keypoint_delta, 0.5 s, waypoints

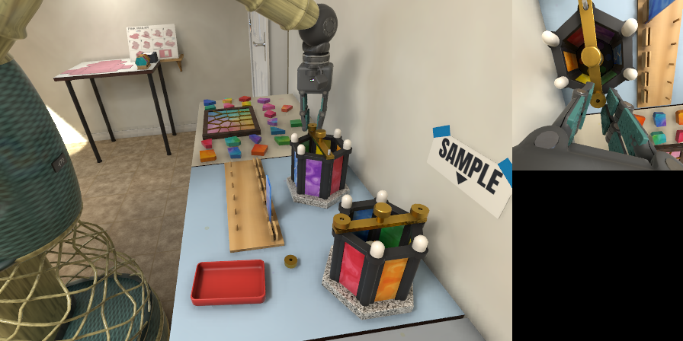R 135 306 717, 1 100 -1, -96 1 29, 24. Camera 480, -3 53 85, 100 5 0

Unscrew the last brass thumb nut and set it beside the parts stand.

R502500498478501540518500460
